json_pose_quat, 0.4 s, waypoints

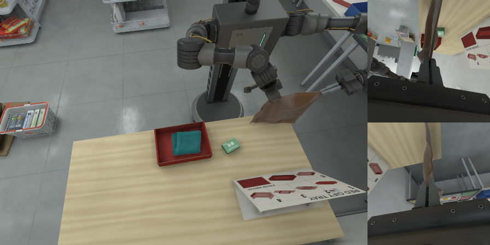R 498 23 312, 1 56 -83, -100 -3 -3, 3. L 490 274 303, 5 -85 -53, 100 3 4, 3. Base. Camera 921 -436 995, -45 3 -89, 12 99 -2
{"right": {"position": [0.498, 0.023, 0.312], "rotation": [0.214, -0.691, 0.661, 0.200], "gripper": 0.003}, "left": {"position": [0.490, 0.274, 0.303], "rotation": [0.359, 0.615, 0.623, -0.325], "gripper": 0.003}, "base": [0.000, 0.000, 0.000]}

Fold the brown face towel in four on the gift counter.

{"right": {"position": [0.497, 0.023, 0.312], "rotation": [0.214, -0.691, 0.661, 0.201]}, "left": {"position": [0.490, 0.274, 0.304], "gripper": 0.004}}
